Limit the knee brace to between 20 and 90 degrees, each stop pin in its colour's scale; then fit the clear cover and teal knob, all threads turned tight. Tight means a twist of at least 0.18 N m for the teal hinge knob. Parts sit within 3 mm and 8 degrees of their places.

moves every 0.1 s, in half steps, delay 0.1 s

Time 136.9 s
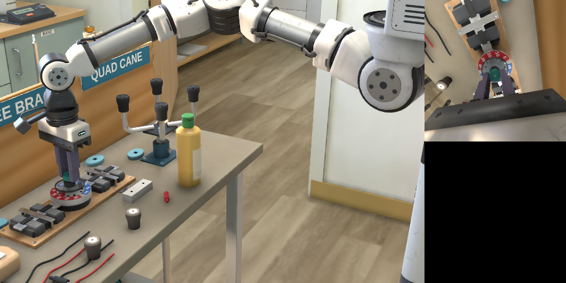C523 R425639522499600500427500568024e509554545

R502498501500548500500
hold
hold
hold
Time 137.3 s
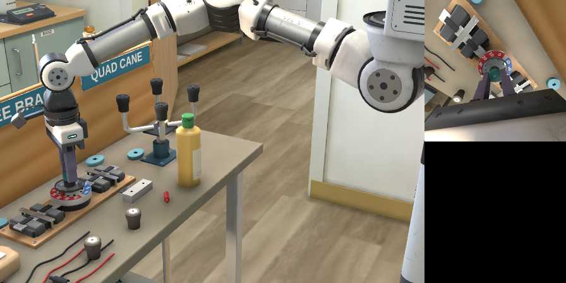C523 R425639522500600500449500586024e509552543

R501498502500500500512
hold
hold
R500498500
R499500498498484499500
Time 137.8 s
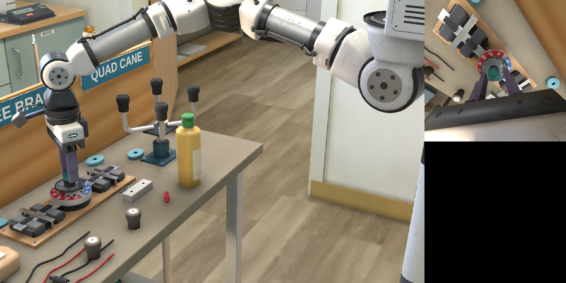C523 R425638522499600500449499586036e509552543

R499500498498460499500
R500500500500432500500e498510506
R500500500500408500500
R502502501500392500500e500512508
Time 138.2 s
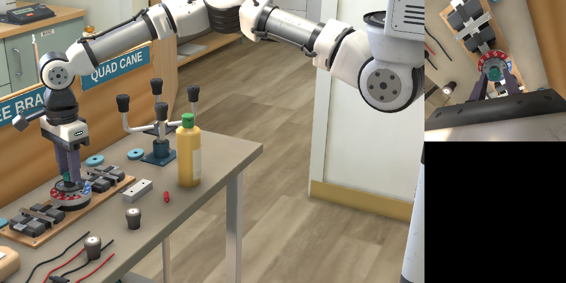C523 R425638522500600500424500565036e509553544

R500502500498388499500
R500500500500388500500
R500500500500388500500e500516508
R501500498500386500500
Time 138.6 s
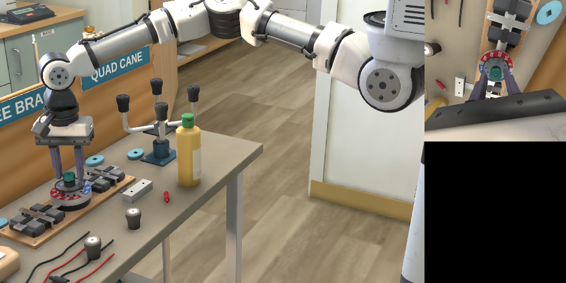C523 R425638522500600500400500494036e509557546

R500498500498386499500e498514506
R500500500499386498500
R499500502500388500500e500514506
R500502500500388500500
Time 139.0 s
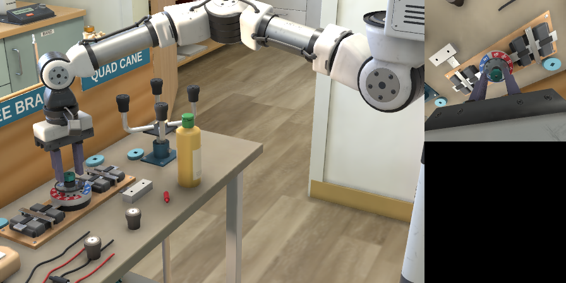C523 R425638522500600500434500425036e509559548

R500500500500388500500e501510504
R501500498498386499500
R500500500498386499500e503510505
R500502500498386499500
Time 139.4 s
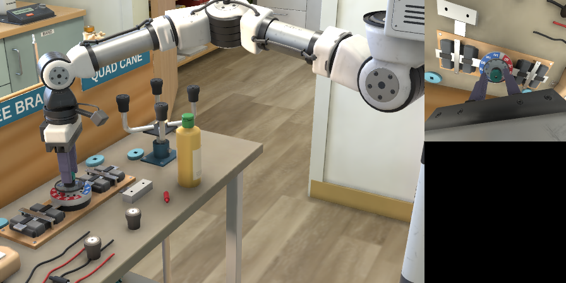C523 R425638522500600500507500400036e510562549

R498500499500388500500e501510502
R500500500500388500500
R500500500500388500500e501506502
R502500501500386500500
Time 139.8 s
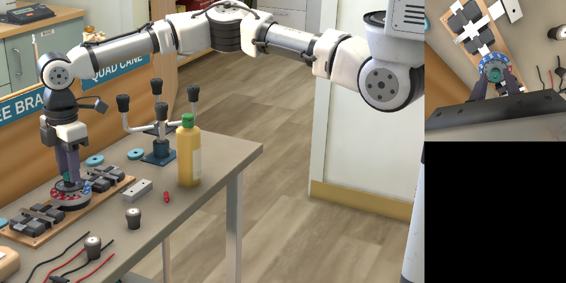C523 R425638522500600500575500434036e510565550

R500498500500386500500e499508502
R500500500498386499500
R500502500498388499500e498504499
R500502500498388499500
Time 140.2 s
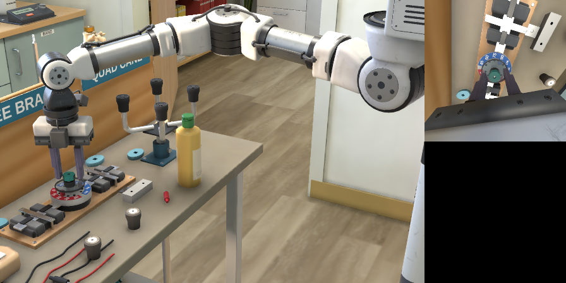C523 R425638522500600500600500507036e510567551

R500498500500388500500
R500500500500386500500e501508502
R500500500500386500500
R500500500500396500500
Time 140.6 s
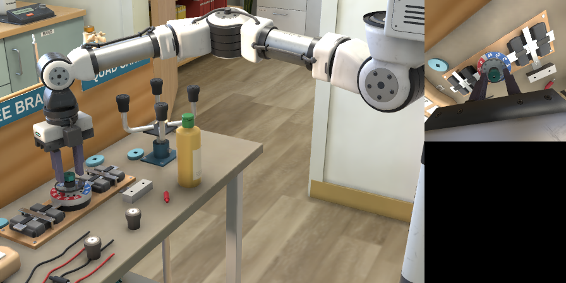C523 R425638522500600500566500575036e510569551

R500500500498414499500e503506503
R500500500498440499500
hold
R501500498500492500500
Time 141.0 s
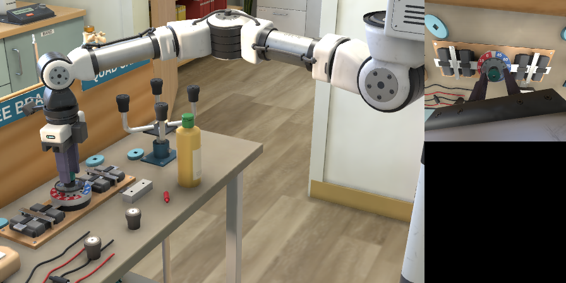C523 R425638522500600500518500598036e510570551

hold
R500502500500500500465
hold
hold
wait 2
